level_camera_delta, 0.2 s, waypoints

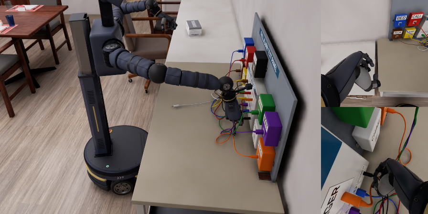R 372 886 1157, 51 74 44, -11 56 -82, 0, tips 16 43 104, 18 57 109, 7 45 63, -10 43 56, -22 42 51. L 36 716 1933, 10 87 -49, -98 0 -19, 13, tips 17 -27 107, 17 -67 107, 6 -43 74, -10 -40 66, -21 -39 59. Base. Camera 941, -2 57 82, 100 4 0

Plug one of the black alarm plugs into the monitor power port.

R509501499500500500500t508527474i509465466m500499500r500500500l500500500 L501501500500500500499t500500500i500500500m500500500l500501499 B500500500
